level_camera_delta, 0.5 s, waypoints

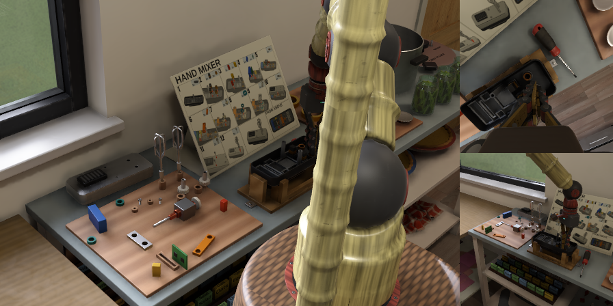R 269 934 1477, 0 100 0, 97 0 26, 0. Base. Camera 1038, 2 55 84, 100 -5 0

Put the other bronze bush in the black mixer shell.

R499491498500501500524 B500500500
